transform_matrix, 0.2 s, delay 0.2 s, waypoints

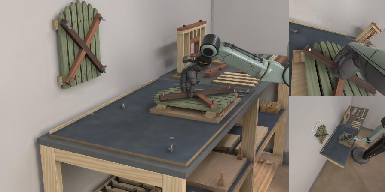R 535 57 82, 7 1 -100, 68 -74 4, 19, tips 20 35 149, 31 73 149, 8 73 149, -13 52 67. Base. Camera -33 1626 580, 43 -86 -29, -90 -44 -2
matrix: 0.733 0.677 0.068 0.535 0.678 -0.735 0.011 0.057 0.057 0.038 -0.998 0.082; gripper: 0.019; thumb: 0.020 0.035 0.149; index: 0.031 0.073 0.149; middle: 0.008 0.073 0.149; ring: -0.013 0.052 0.067
base: 0.000 0.000 0.000

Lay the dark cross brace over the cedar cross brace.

matrix: 0.733 0.676 0.068 0.534 0.678 -0.735 0.008 0.057 0.056 0.040 -0.998 0.076; gripper: 0.005; thumb: 0.022 0.060 0.141; index: 0.029 0.063 0.146; middle: 0.008 0.061 0.144
base: 0.000 0.000 -0.001
